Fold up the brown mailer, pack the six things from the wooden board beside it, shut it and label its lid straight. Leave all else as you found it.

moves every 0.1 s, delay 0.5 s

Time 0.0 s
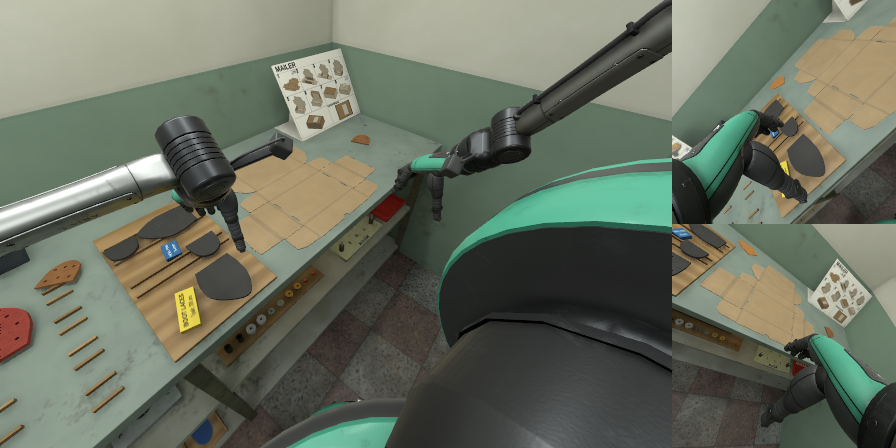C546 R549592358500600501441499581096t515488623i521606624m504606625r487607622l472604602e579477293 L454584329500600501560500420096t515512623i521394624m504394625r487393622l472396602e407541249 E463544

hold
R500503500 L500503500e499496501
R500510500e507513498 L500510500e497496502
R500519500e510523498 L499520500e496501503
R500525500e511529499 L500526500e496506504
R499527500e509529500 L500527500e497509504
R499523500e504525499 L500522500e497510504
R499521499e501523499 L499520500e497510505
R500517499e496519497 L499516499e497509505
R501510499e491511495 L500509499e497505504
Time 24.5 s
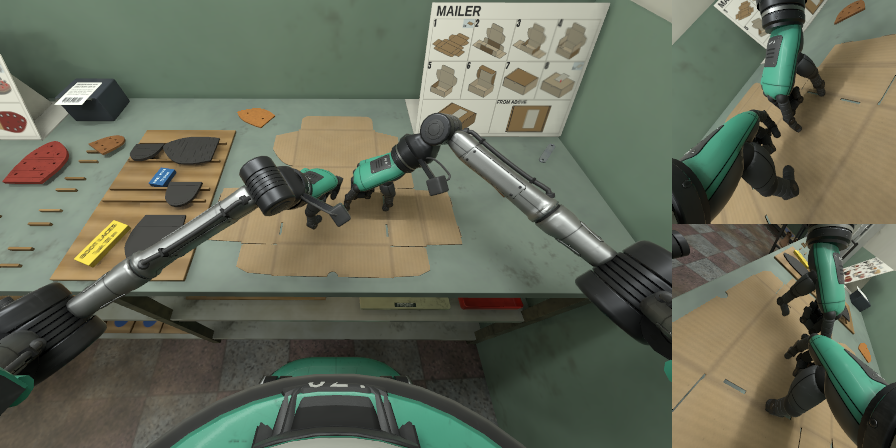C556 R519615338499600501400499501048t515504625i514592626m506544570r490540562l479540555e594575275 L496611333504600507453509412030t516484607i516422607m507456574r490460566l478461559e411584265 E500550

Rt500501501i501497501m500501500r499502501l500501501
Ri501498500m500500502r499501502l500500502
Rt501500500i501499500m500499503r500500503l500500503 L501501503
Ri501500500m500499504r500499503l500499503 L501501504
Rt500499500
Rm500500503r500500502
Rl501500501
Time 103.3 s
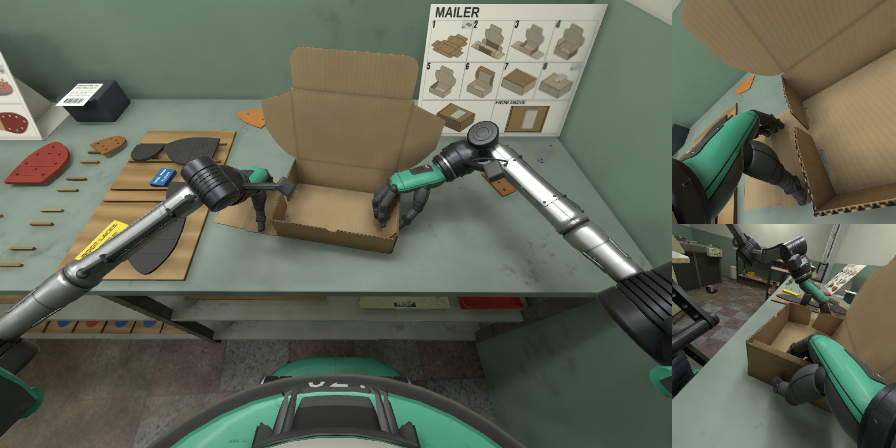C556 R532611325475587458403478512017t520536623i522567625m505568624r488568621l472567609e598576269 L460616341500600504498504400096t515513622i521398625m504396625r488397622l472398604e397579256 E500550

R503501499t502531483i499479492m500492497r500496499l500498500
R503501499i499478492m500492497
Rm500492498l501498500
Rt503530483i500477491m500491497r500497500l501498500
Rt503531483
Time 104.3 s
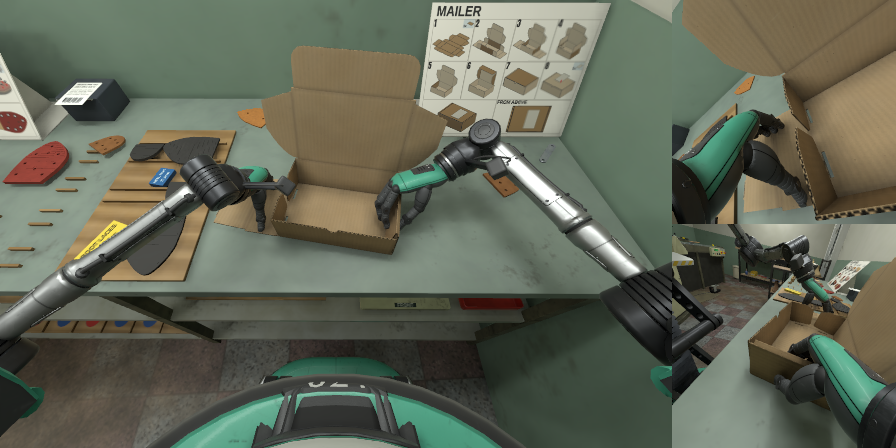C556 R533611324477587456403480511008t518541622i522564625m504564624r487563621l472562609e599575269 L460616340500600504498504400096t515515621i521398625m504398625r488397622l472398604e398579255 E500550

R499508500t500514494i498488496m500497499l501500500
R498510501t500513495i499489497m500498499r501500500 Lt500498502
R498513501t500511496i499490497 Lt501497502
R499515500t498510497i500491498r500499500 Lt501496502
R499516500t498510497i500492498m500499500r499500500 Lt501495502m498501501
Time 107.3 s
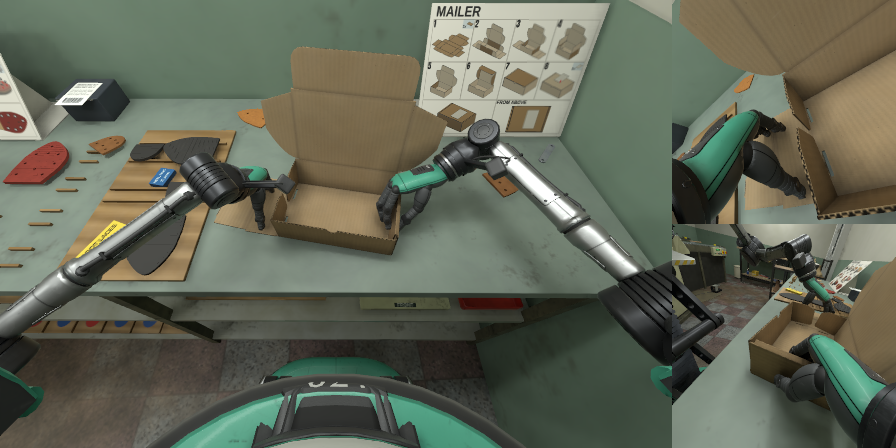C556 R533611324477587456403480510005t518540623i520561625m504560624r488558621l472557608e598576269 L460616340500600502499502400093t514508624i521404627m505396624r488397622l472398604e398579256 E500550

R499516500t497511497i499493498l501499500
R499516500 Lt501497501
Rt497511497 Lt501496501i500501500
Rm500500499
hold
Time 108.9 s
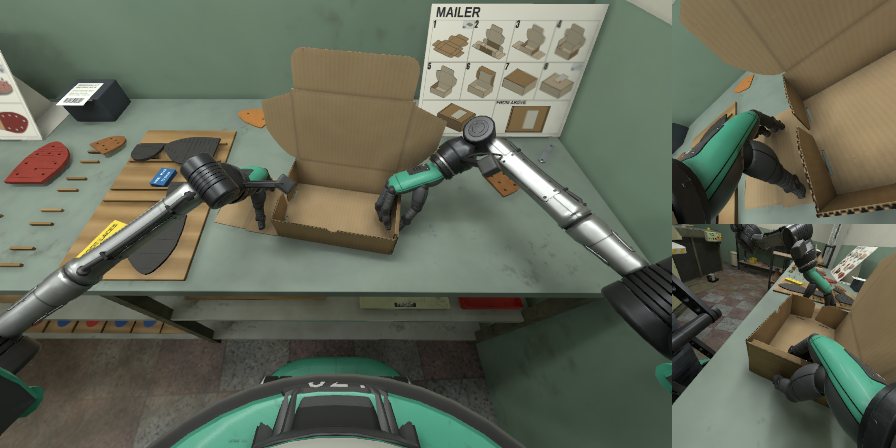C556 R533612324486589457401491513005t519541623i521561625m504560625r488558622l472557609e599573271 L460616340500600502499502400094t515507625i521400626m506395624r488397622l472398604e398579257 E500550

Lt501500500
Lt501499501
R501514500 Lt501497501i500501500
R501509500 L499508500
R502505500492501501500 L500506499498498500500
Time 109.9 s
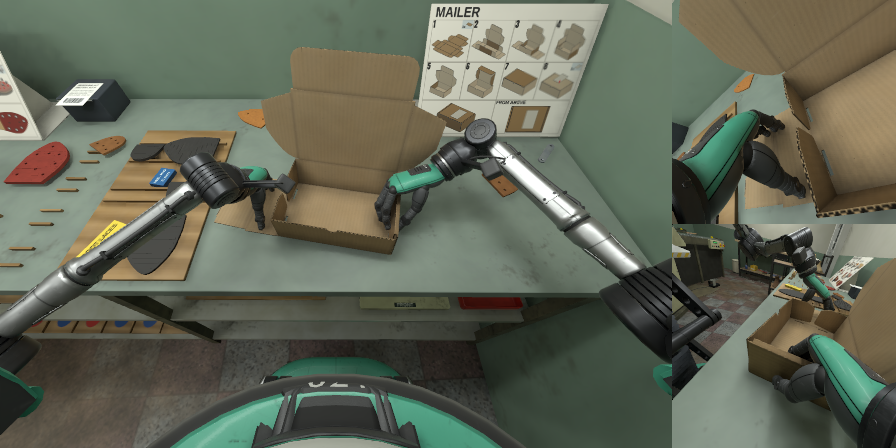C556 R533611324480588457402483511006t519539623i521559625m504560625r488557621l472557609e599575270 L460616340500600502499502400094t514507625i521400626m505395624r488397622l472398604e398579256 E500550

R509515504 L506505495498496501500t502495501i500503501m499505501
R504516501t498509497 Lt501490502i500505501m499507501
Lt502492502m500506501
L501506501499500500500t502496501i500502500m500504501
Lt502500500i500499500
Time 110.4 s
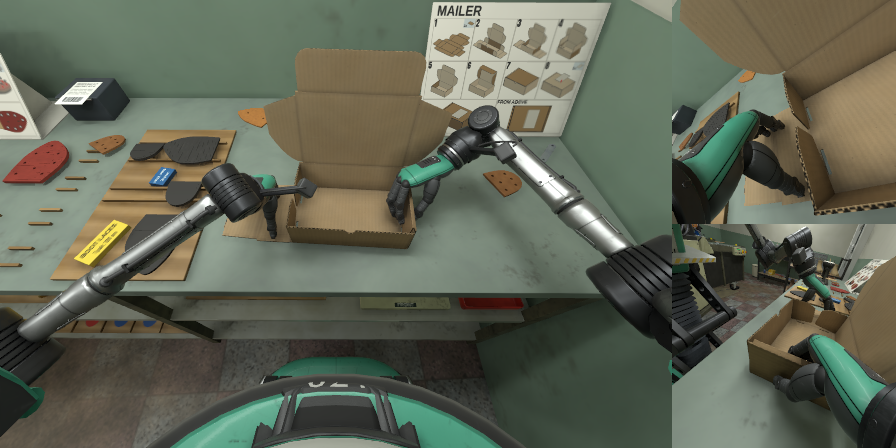C556 R542611328487587453402483495005t518539624i521560625m504560625r488557621l472557609e594571277 L468615332500600501516501401094t513505625i521399626m505394624r488397622l472398604e404584257 E500550

Lt502502500i500498500m500502501
L501502501t502503500i500498500
R504514500 L497484501t502503499i500498499
R504513500 L493463502499500500500m500502500
L490454503500503500500t500498501i500499500m500501500
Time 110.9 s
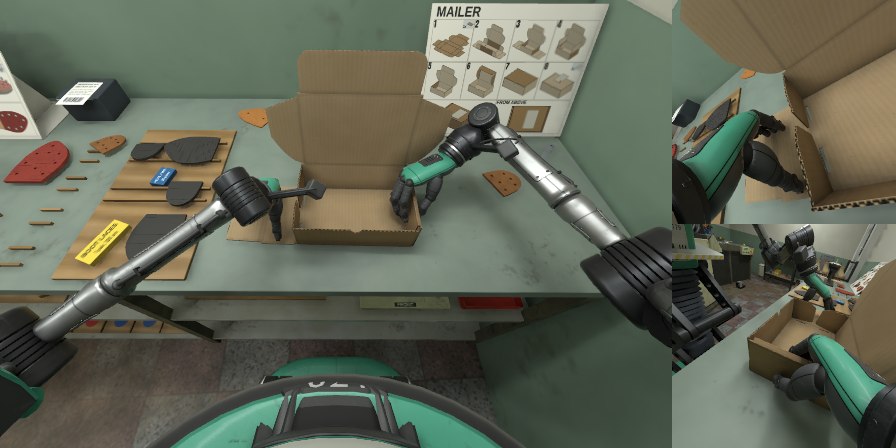C556 R542612330488588455402483492005t519540623i521560626m504560625r488557621l472557609e594571278 L468615332500600501518501402087t513502626i521402626m504396625r488397622l472398604e405584258 E500550

L491462503500508500500t500503500i500495499m500499500
L492478503500513500500
L494491504500517500500
L495498503500520499500
L495499504500520499500
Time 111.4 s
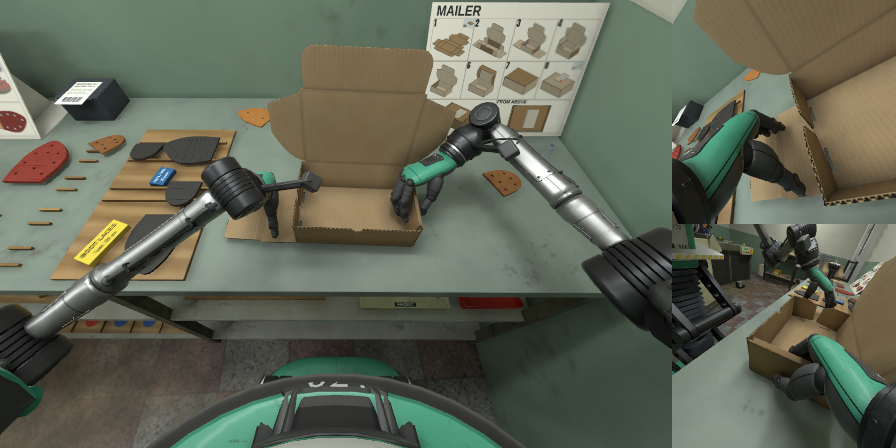C556 R543611329488588455402483493004t519541623i521561626m504560625r488557621l472557609e594571277 L466605331500600501517501402090t515505625i521403627m504398625r488397622l472398604e403581260 E500550

L495499504500520499500
L495499504500519499500
L495499503500519499500e484483492
L495499503501519499500
L495498504501519499500
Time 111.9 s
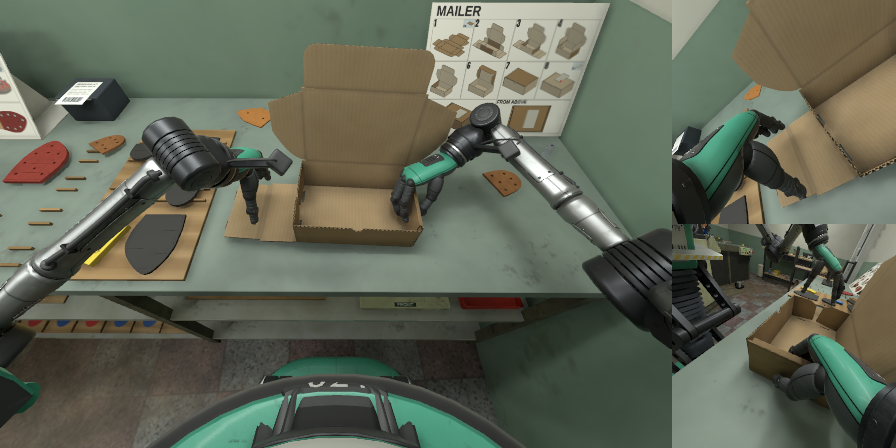C556 R543611329487588455402482493004t519541623i521560626m504560625r488557621l472557609e595571277 L462597332501600502490502401095t515508624i521400626m504397626r488397622l472398604e394575256 E500550

L495499504500520499500
L494499504500520499500
L494498504501519499500
L495498504501519499500
L495499504500520499500
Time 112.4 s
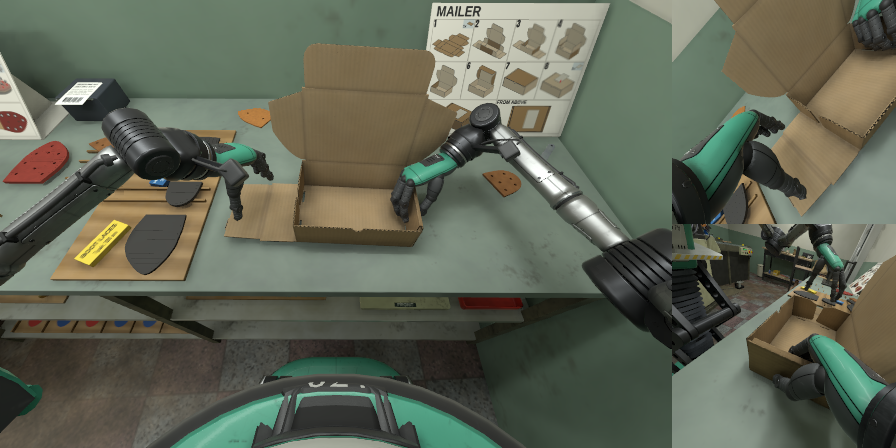C556 R543612329487588455402482493004t519541623i521560626m504560625r488557621l472557609e594571277 L460595332503600502456503410095t515508624i521400626m504397626r488397622l472398604e387567253 E500550

L495499504500520499500
L495499504500519499500
L495499504501519499500
L495499504500520499500
L495499504500520500500
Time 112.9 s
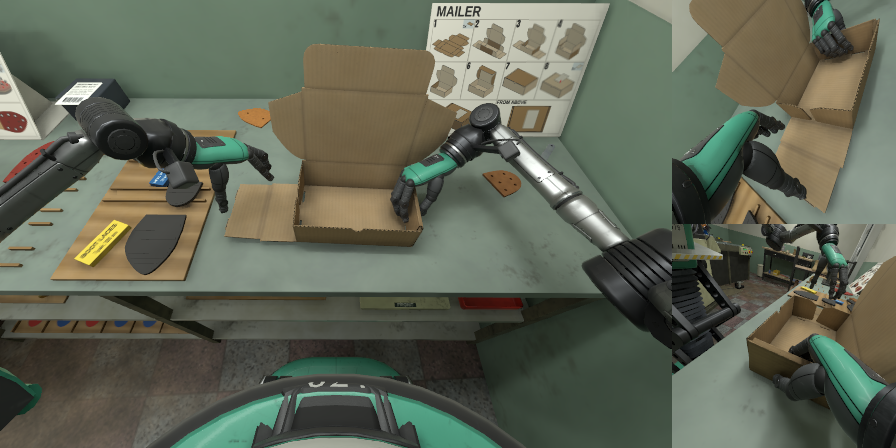C556 R543612329487588455402482493004t519541623i521561626m504560625r488557621l472557609e594571277 L457594333505600503428505431095t515508624i521400626m504397626r488397622l472398604e385563253 E500550

L495499504500520500500
L495499504501519499500
L495498505501519499500
L495498504500519500500
L496499504500518500500
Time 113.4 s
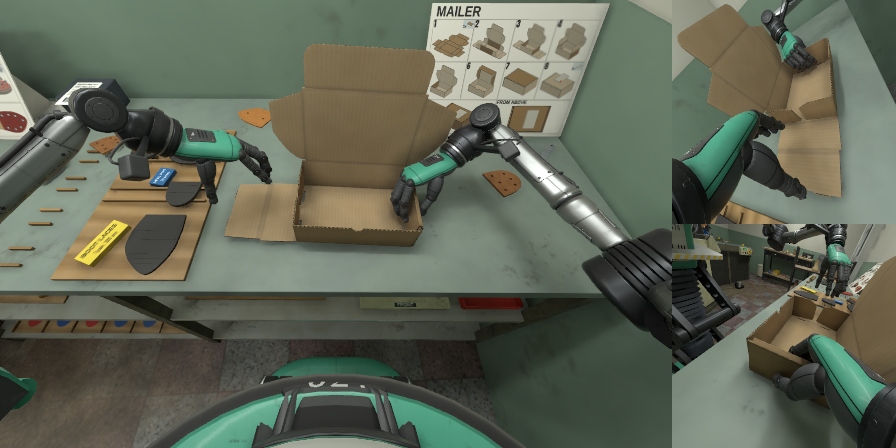C556 R543612329487588455402482493004t519541623i521561626m504560625r488557621l472557609e594571277 L454593334507600502409507460095t515508624i521400626m504397626r488397622l472398604e387564257 E500550

L498500504500512500500
hold
L500501502
hold
hold
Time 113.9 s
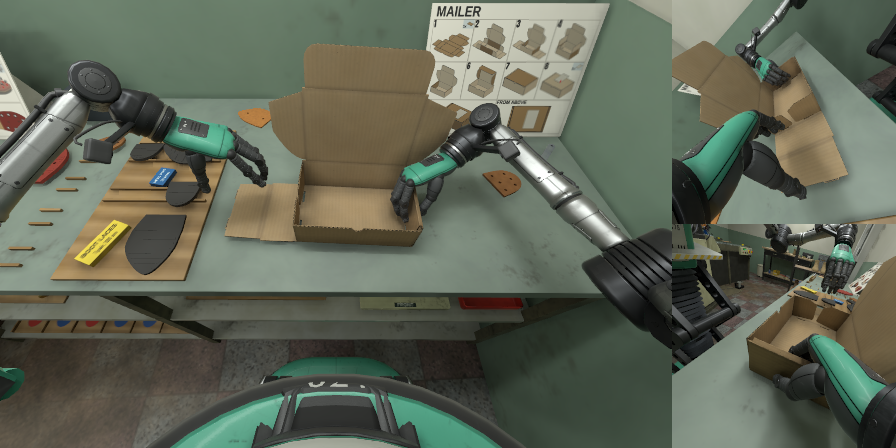C556 R543612329487588455402482493004t519541623i521561626m504560625r488557621l472557609e594571277 L451592334508600501401509494095t515508624i521400626m504397626r488397622l472398604e391565263 E500550

hold
L501502504
L501502505
hold
hold
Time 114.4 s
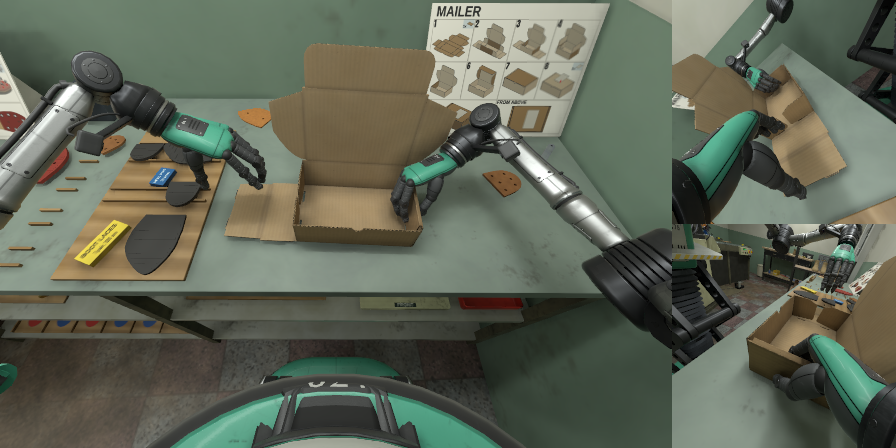C556 R543612329487588455402482494004t519541623i521561626m504560625r488557621l472557609e594571277 L450591335509600500400509501095t515508624i521400626m504397626r488397622l472398604e392565264 E500550

hold
Lm500501500
Lt500501500i499497499m500511499r500504500
Lt500502499i497496498m500531491r499523498l501513505
Lt500503499i495496498m501550470r501555478l505542502
Li496496498m502544458r502556453l507560479
Lm500524466r502533451l505546455
Li498495498m500507483r501508469l502519458
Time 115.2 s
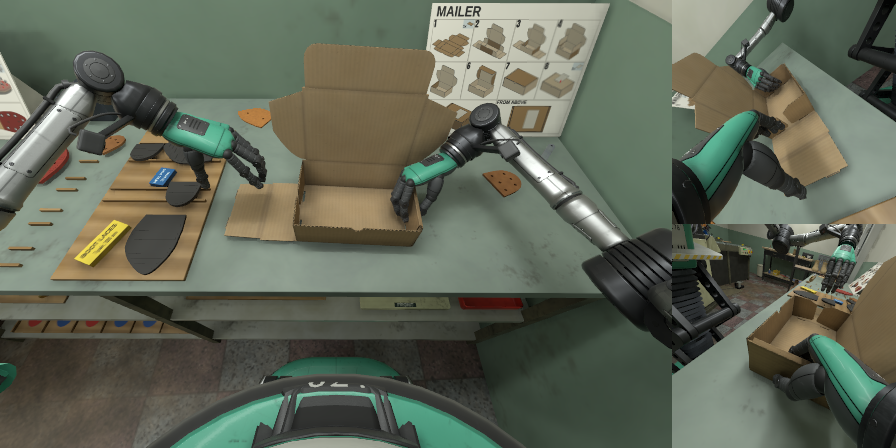C556 R543612329487588455402482494004t519541623i521561626m504560625r488557621l472557609e594571277 L450592335509600500400509501094t515508624i521400626m504398626r488397622l472398604e392565265 E500550

Lt500501500m501501495l500500478
Lm501501498r500499497l501499495
Lm501501495r500500498l501500498
Rt498514495i500489497m500497499r500499499l500499500 L501503503t500497501i500504501r500500499l500500498
R502513499493501498500t500526487i499483493m500494497r500497499 L501510504500501500500t500491501i500510500l500499498
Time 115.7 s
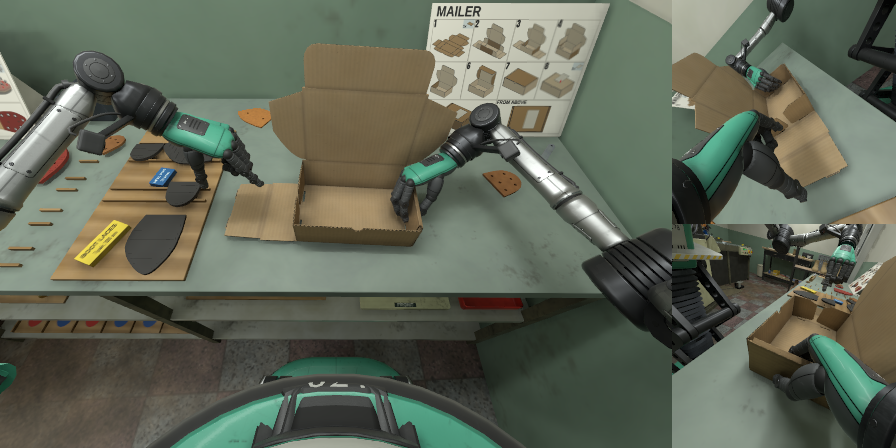C556 R543612330487588455402482494004t519541623i521561626m504560625r488557621l472557609e594571277 L450592335509600500400509501069t515511623i516399625m505456582r489460573l479463574e392565265 E500550

R502513499493501497500t501535480i499477490m500491496r500496498 L501516505t500486501i500510500m500500499
R501513499492501496500t501535479 L501518506499502500500t500487499i500507498
R501513499492502496500i500477490 L501518506t500490494i500508489
L501518507500502500500t500490488i501512482
L501518506500502500500t501489488i500508491
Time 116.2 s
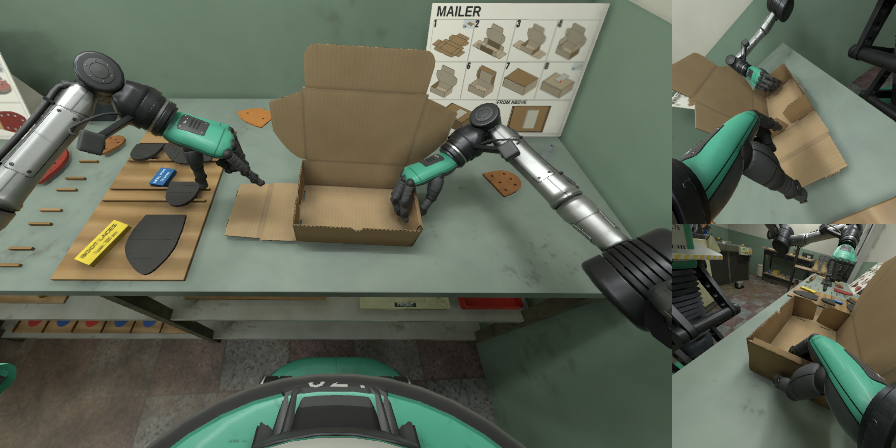C556 R543612330487588455402482494004t520541623i521560626m504559625r488557621l472556609e594571277 L450592335509600500400509501066t515510624i515402626m506457575r490460566l479461561e392566265 E500550

L501518506t500488496i500508499m500500498r500499498l500500498
L500516506500501501500t499499496i500500497m500500499r500499500l501500500
Lt499497497i500502498l501500500
L501503503t500505498i500495499m500500501r500500501l500500501
Lt500501500i500500499
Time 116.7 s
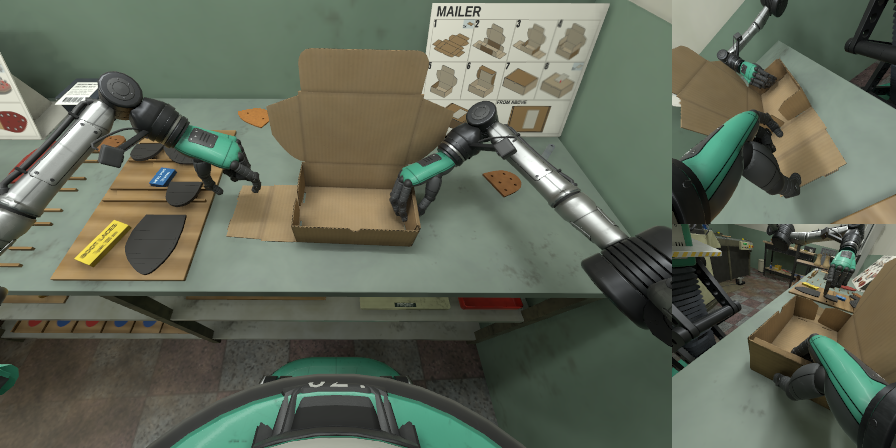C556 R542612329491589454401486493002t519543623i516560625m503559624r487557621l472556609e594571278 L451601337509600500401509504036t516489616i516421612m506457575r490460566l479461560e395568266 E500550

Lt501493499i501508497m500500498r500500498l500500498
L498507503t500500498i500500499m500499500r500501500l501500500
L492526505i500497499m500500501
L488540506499499500500t500504498r500500501l500500501
L492534504
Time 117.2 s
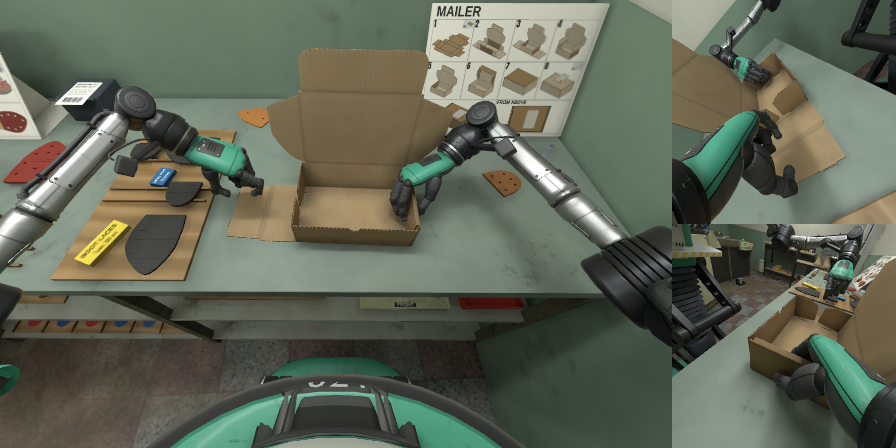C556 R542612329491588454401486493002t519543623i516560625m503559624r487557621l472556609e594571278 L451606338508600500401508506031t515485610i516421611m506457574r490459566l479461560e396569266 E500550

L498520503
L501512502t500500499
L501510502500500500500
L500507502
hold
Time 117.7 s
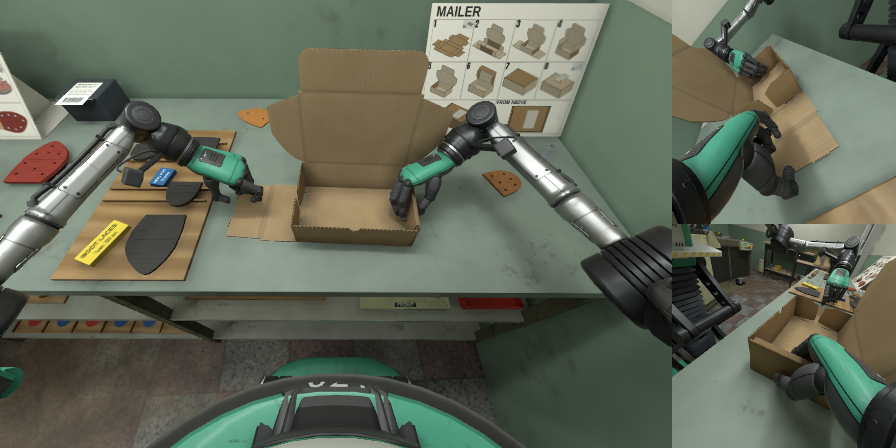C556 R542612329491588454401486493002t519543623i516560625m503559624r487557621l472556609e594571278 L447616339508600499400508505030t515485608i516422608m506457575r490460566l479461560e398572265 E500550

hold
R503515500 L506505501
R503518500 L511504501
L514503501
L512504502t501501501
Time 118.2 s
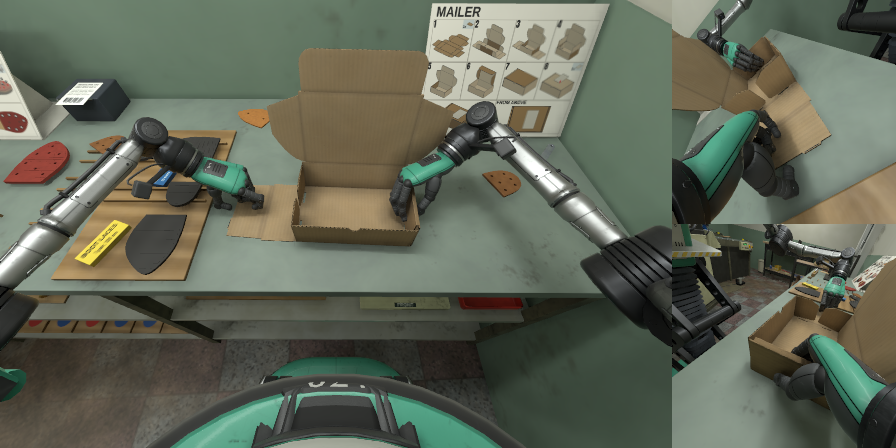C556 R542612330491588454401486493002t519543623i516560625m503559624r487557621l472556609e594571278 L447620340508600500400508505030t516484607i516422608m506457575r490460566l478461560e398573265 E500550

L509504502
hold
Lt500498499
Lt500497499
hold
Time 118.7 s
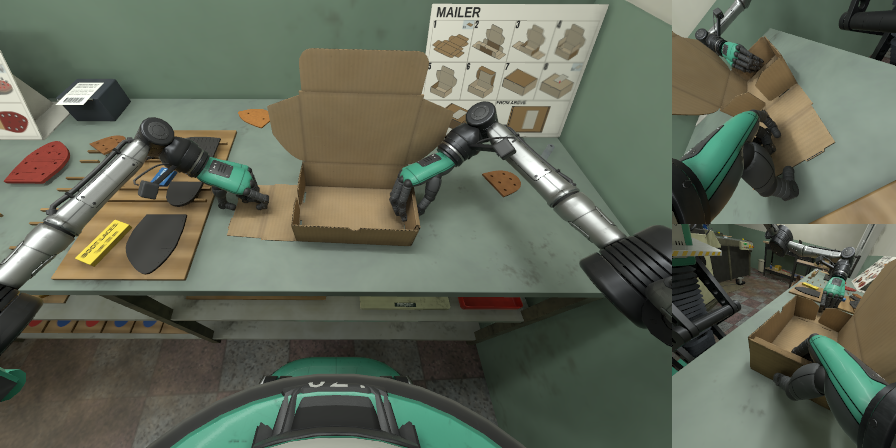C556 R543612330491589455401486493001t519543623i516560625m503559624r487556621l471556609e594571279 L450620340508600500400508504032t516486607i516422608m506457575r490460566l478461560e399573266 E500550

L506503501t500496499
L506500501
L507496501t500495499
L507494502
L507495502t500494497
Lt500493497
Lt499493496
Lt499493496
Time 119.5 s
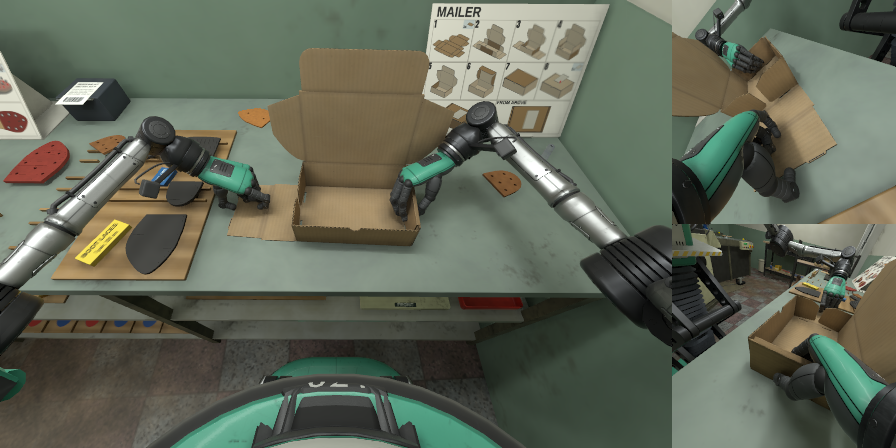C556 R543612330491589455401486493001t520543623i516560625m503559624r487556621l471556609e594571278 L450619339508600500400508504033t516487609i516422608m506457575r490460566l478461560e399573266 E500550

L507499502t499493496
L508496501t498493496
L509492501
L511490501t498493495
L512490502
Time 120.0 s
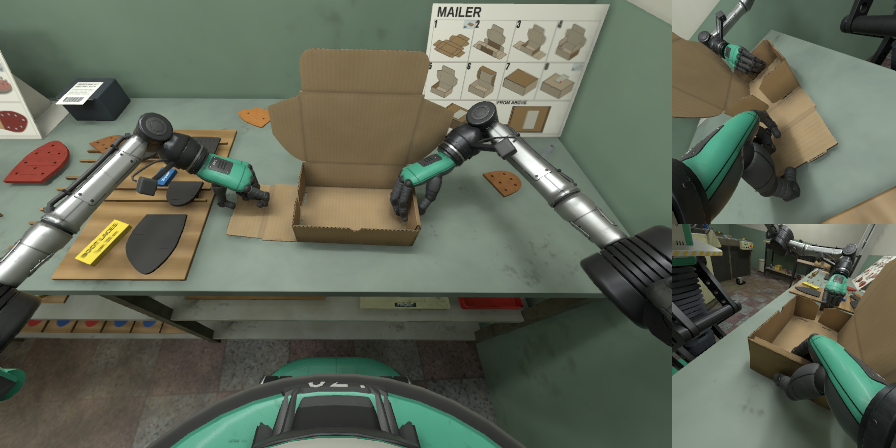C556 R543612330491589455401486493001t520543623i516560625m503559624r488556621l471556609e595571278 L450618339508600500400508504032t517486608i516422608m506457575r490460566l478461560e399573266 E500550

L513490502
L514491502
L516491502t498496497
L517492501
L517492501
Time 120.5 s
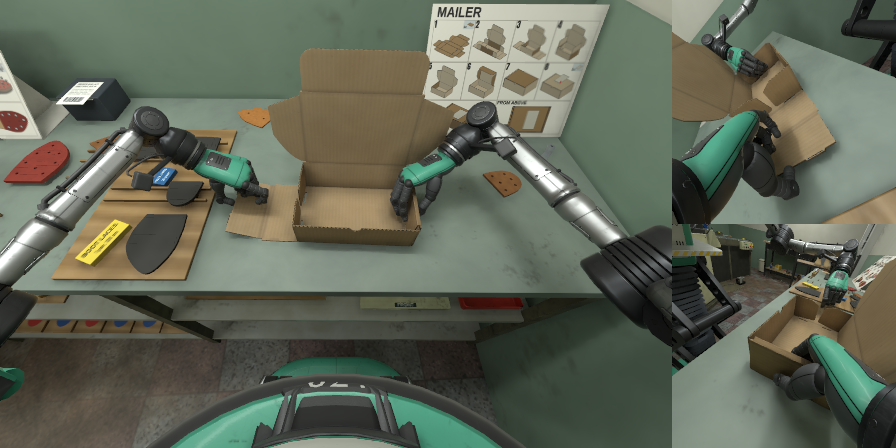C556 R543612330491589455401486493001t520543623i516560625m503559624r488556621l471556609e595571279 L451613339508600500400508504030t516484607i516422608m506457575r490460566l478461560e399572266 E500550

L517494502t499499498
L518495502t499500499
L519495502t499502499e503499505
L520496502t499503500
L521497502t499503500
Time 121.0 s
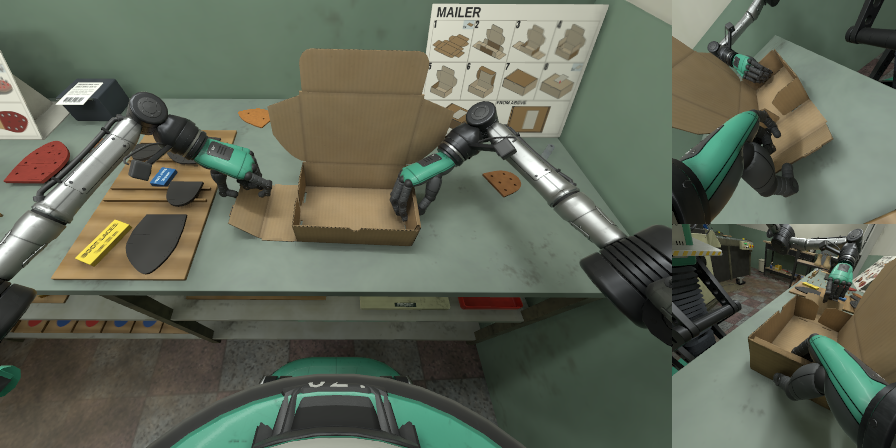C556 R543612330491589455401486493001t519543623i516560625m503559624r487556621l471556609e594571279 L455607339508600500400508504026t515481605i516422608m506457575r490460566l478461560e399571268 E500550

L524499502t499503500
L525501502t499503500
L526504502t500503500
L524506502
L516505502
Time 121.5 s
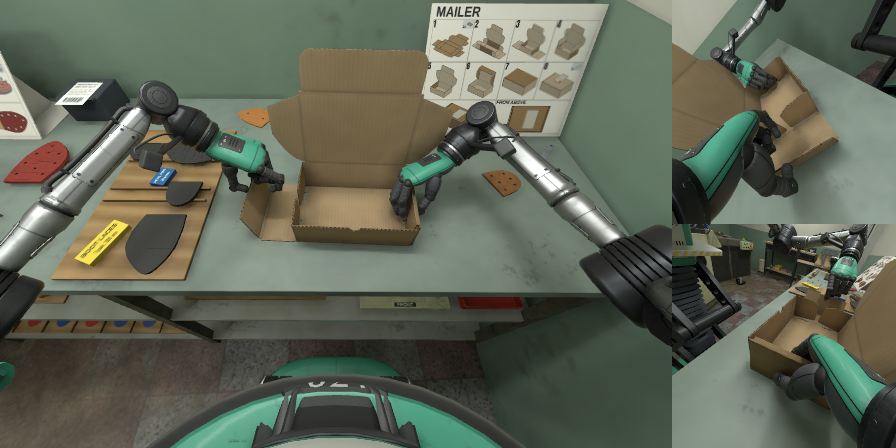C556 R543612330491589455401486493001t519543623i516560625m503559624r487556621l471556609e594571279 L463603339508600500400508504028t515482606i516422608m506457575r490460566l478461560e400571270 E500550

L507503502t501501499
hold
hold
L495490503
L489478504t501501499
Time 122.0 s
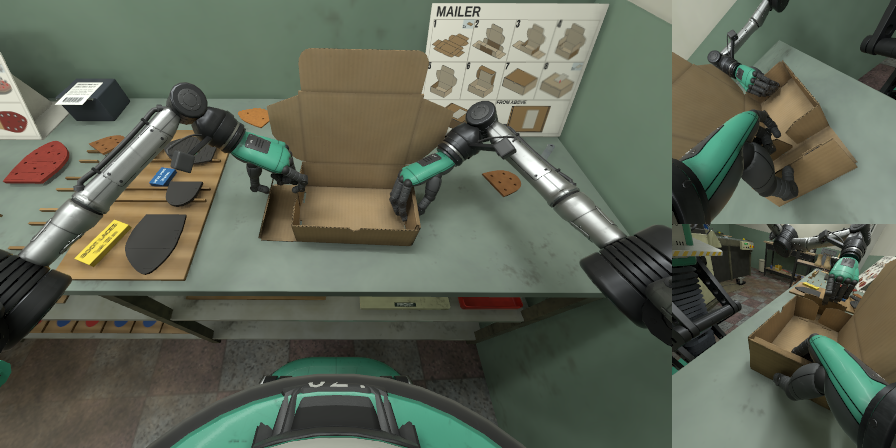C556 R542612330491589455401486493001t520543623i516560625m503559624r487556621l471556609e594571279 L473604338508600500400508505031t515485607i516422608m506457575r490460566l478461560e405573273 E500550

L485470505
L486473504
L492483504t500500499
Lt499500500
hold
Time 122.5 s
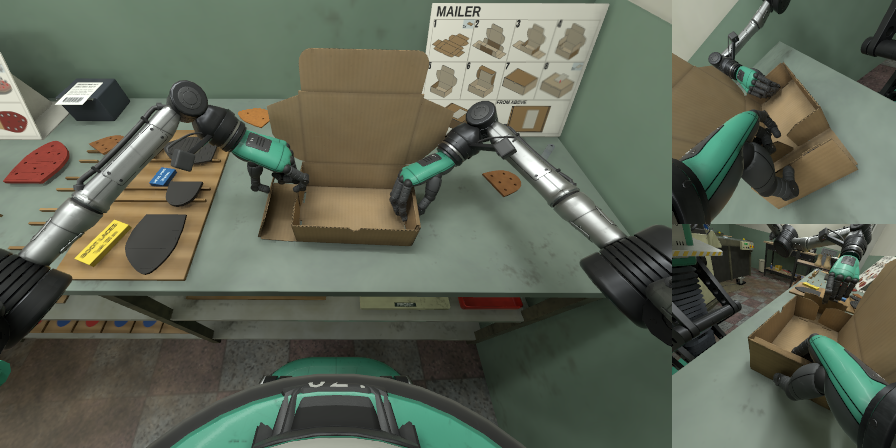C556 R543612330491589455401486493001t520543623i516560625m503559624r487556621l471556609e594571278 L472599338509600500400509505031t516485607i516422608m506457575r490460566l478461560e404571273 E500550

L501502503
hold
Lt501502504i500497505m500500504r500500501
Lt504508512i500488514m499499520r500502512l501501504
Lt500517515i502479515m498478541r498488541l501500525
Lt498523511i504479509m498445544r497459553l497477545
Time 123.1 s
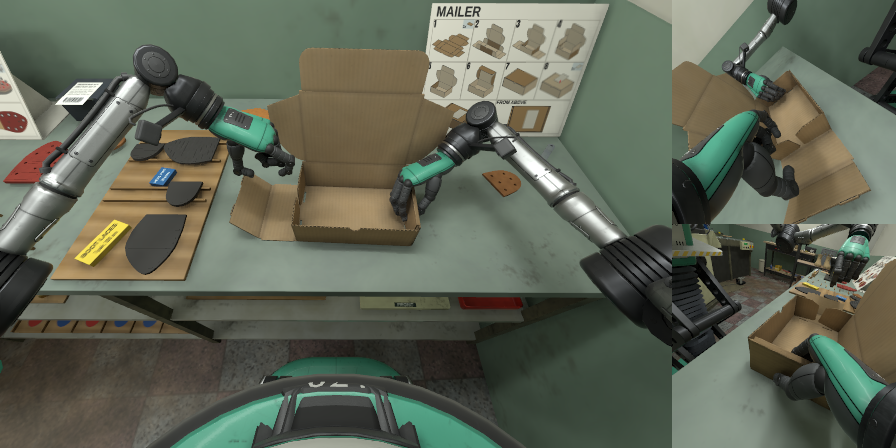C556 R542612330491589455401486493001t520543623i516560625m503559624r487556621l471556609e594571278 L468591338509600500400509505030t515485607i516422608m506457575r490460566l478461560e402569274 E500550

Lt499517504i505488502m499447527r497433538l492442538
Lt499510500i503495500m500465507r499446513l492439515
Lm500483499r501478500l496463498
Lr501492498l500487495
Ll501495498
Lr500496499l500496498
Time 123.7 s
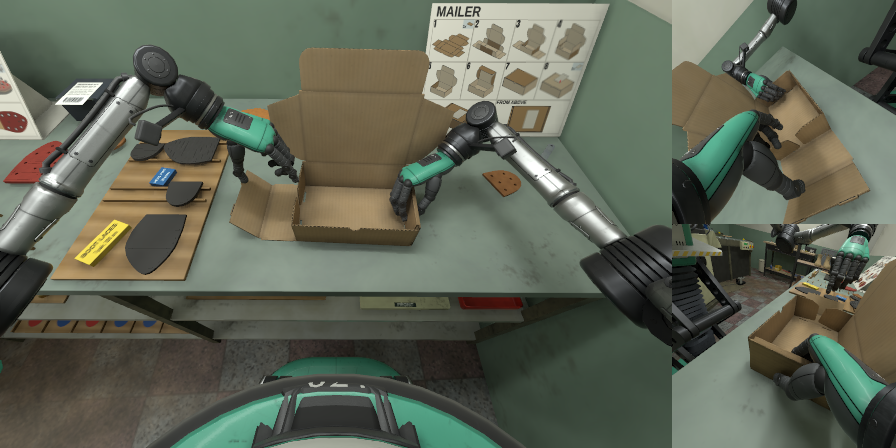C556 R542612330491589455401486493001t520543623i516560625m503559624r487556621l471556609e594571278 L468591338509600500400509505091t516508624i519395624m504411626r487421623l475437607e402569274 E500550

Ll500498499
hold
hold
hold
hold
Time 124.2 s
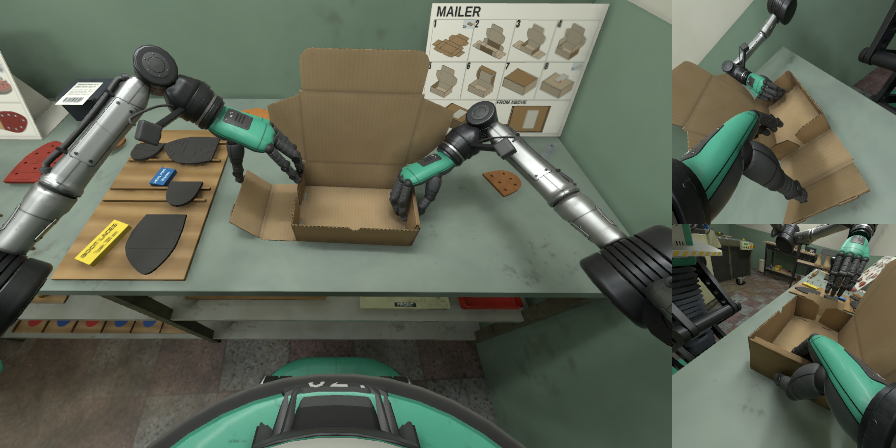C556 R542612330491589455401486493001t520543623i516560625m503559624r487556621l471556609e594571278 L468591338509600500400509505096t515512623i521394624m504394625r488393621l472396602e402569274 E500550

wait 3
L489502500500500499500t500491501i500509501m500506500r500505500l500504502
L478504497500500497500t500485501i500515501m500511500r500511500l501508504
L472506495499500496500t500485501i500515501m500513501r500512500l500507504
L473509496499501497500t500488500i501512500m500513500r500512500l500506503
L480517499499501498500t500487500i500512500m500512500r500512500l500508503
L488524502t500487500i500512500m500512500r500512500l501511502
L495529503t500488500i500512500m500512500r500512500l500510501
L499530503t500492500i500505500m500512500r500512500l500511500
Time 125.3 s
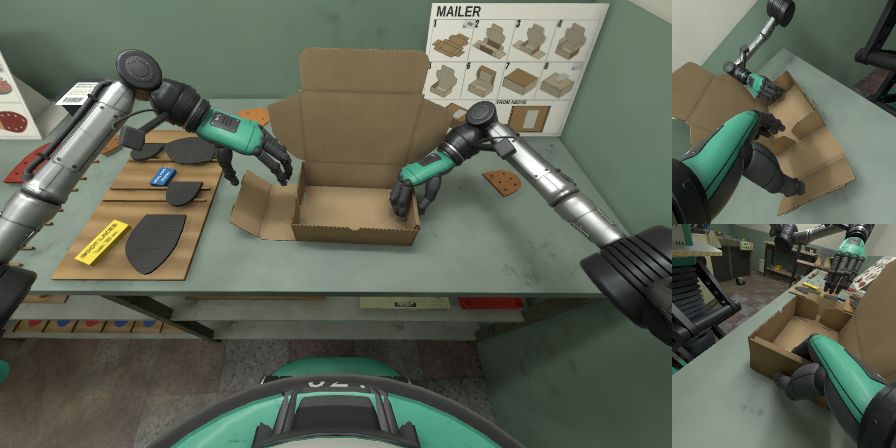C556 R543612330491589455401486493001t520543623i516560625m503559624r487556621l471556609e594571279 L460592336512599500401512505077t515498624i521408625m504404625r488404622l472403606e397568269 E500550

L508526502t500498500i500504500m500505500r500505500l500505500
L516521502t500501500i500501500m500499500r500505500l500506500
L517515502t500487499i500504500m500499500r500505500l500507500
L511509502
hold
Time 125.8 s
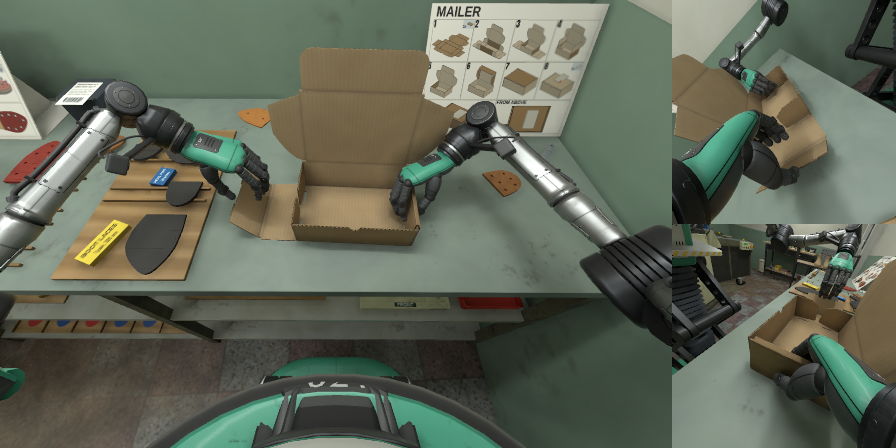C556 R542612330491589455401486493001t520543623i516560625m503559624r487556621l471556609e594571278 L454603335514599500401514505043t515483625i521426625m504424625r488423622l472418609e396571264 E500550

L507503502
hold
hold
hold
hold
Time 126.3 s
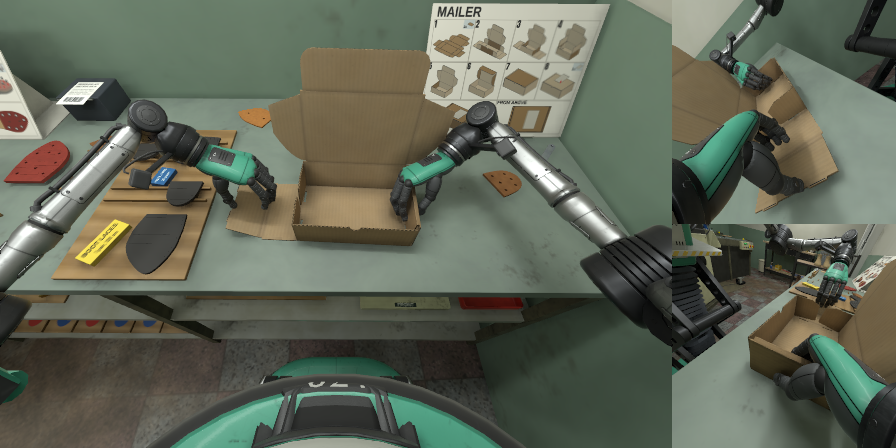C556 R543612330491589455401486493001t520543623i516560625m503559624r488556620l471556609e594571279 L457608335512599500401512505058t515500624i521430625m504425625r488430622l472428609e397572264 E500550

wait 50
L509501502499501499500
L513496502499501502500
L519490501500500505500e502495509
L524485501500500509500
L528483501500501511500
L531483501500501513500
L533486501500501514500t501481499
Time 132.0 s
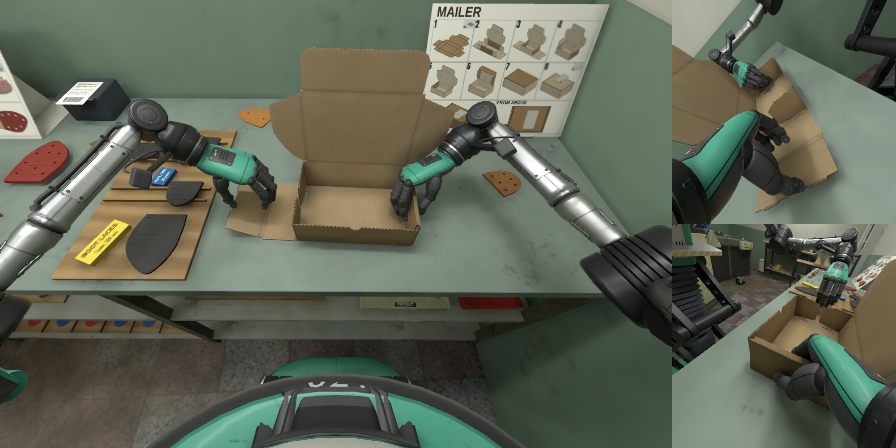C556 R543612330491589455401486493001t520543623i516560625m503559624r488556620l471556609e594571279 L457607335510600500401510505058t515501624i521430625m504425625r488430622l472428609e398572265 E500550

L535488501500500515500t501487498i500501499m500501499r500501500l500501500
L536490501500500515500t501491499i500504499m500504499r500503500l500504500
L538494501501500516500t500502501i500501500m500501500r500501500l500501500
L533498502501500514500t499499502i500502501m500504501r500505500l500505500
L519500502500500508500t499499501i500502501m500504501r500505500l500505500
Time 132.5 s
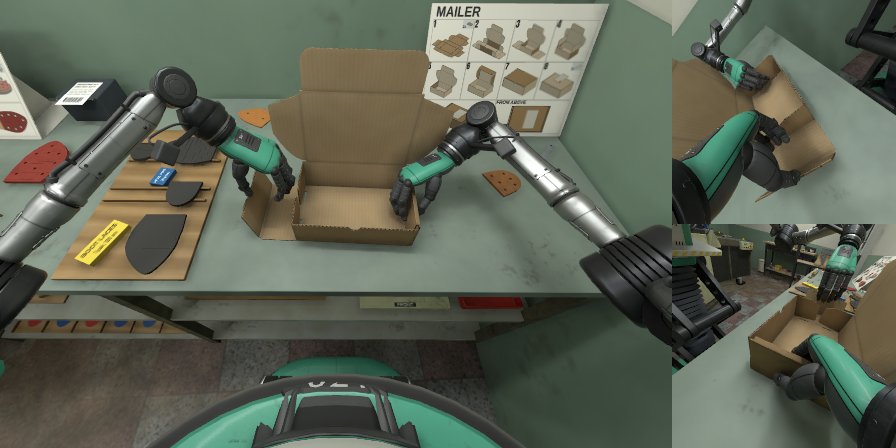C556 R542612330491589455401486493001t520543623i516560625m503559624r488556620l471556609e594571279 L469598334488599501401487505037t515480624i521430625m504425625r488430622l472428609e403568275 E500550

Lt500495500i500504500m500505500r500505500l500505500
L500501503500500500500t500494500i500506500m500506500r500505500l500505500
Lt500495500i500505500m500505500r500505500l500505500
Lt500495500i500505500m500505500r500505500l500505500
L501502503t500495500i500506500m500505500r500505500l501505500
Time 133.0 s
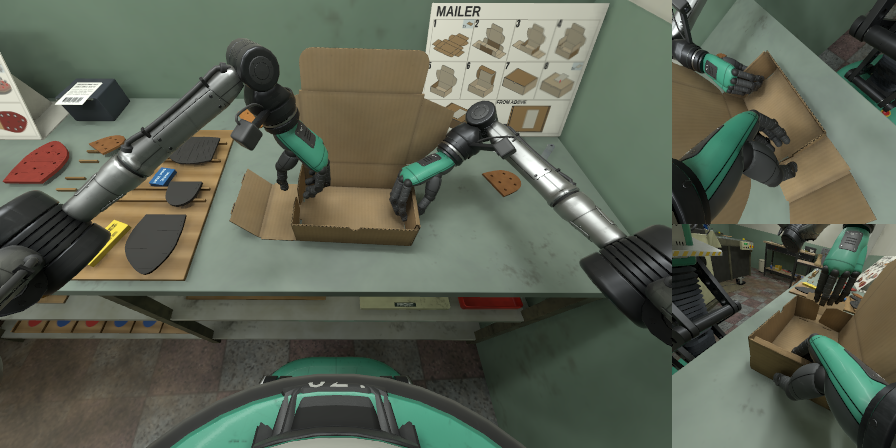C556 R542612330491589455401486493001t520543623i516560625m503559624r488556620l471556609e594571278 L483594333464593502407464505028t515475625i521433626m504430626r488435622l472433609e417565287 E500550

Lt500495500i500506500m500505500r500505500l501505500
Lt500495500i500506500m500505500r500505500l500505500
Lt500495500i500506500m500506500r500505500l500505500
Lt500499500i500502500m500501500r500499500l499500500
L492498504499500495500t500508500i500490500m500494500r500492499l500492500
